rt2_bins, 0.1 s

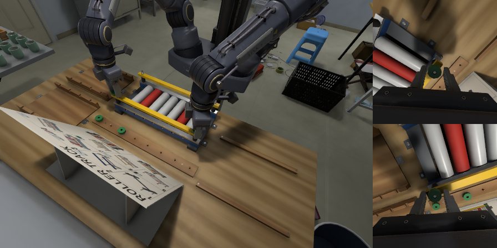R 549 -198 912, 0 0 -100, 25 97 0, 38. L 541 161 910, 0 0 -100, 85 53 -1, 38. Camera 878 279 1372, -57 -27 -77, -50 86 7

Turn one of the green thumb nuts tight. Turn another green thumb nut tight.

0 128 128 128 128 128 133 166 128 128 128 128 128 133 168
